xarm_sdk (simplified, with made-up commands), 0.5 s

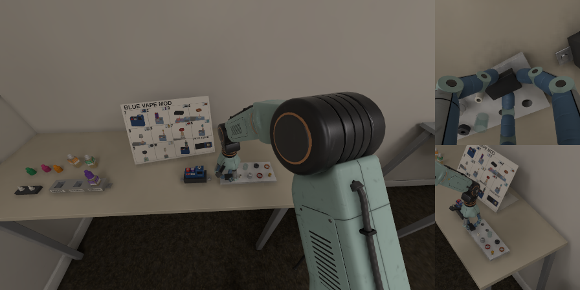R 487 142 897, -1 0 -100, 86 50 -1, 27, tips 0 -21 146, 19 11 147, -19 12 147. Camera 57 206 1498, 73 -3 -69, -4 -100 0
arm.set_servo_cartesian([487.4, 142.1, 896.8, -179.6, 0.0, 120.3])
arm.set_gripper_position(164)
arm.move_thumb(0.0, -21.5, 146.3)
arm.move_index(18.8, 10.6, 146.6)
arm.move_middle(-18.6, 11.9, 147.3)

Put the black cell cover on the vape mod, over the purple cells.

arm.set_servo_cartesian([497.0, 213.1, 965.4, -179.5, 0.0, 120.3])
arm.set_gripper_position(74)
arm.move_thumb(0.0, -14.0, 143.5)
arm.move_index(17.4, 10.2, 146.0)
arm.move_middle(-10.3, 3.7, 143.5)
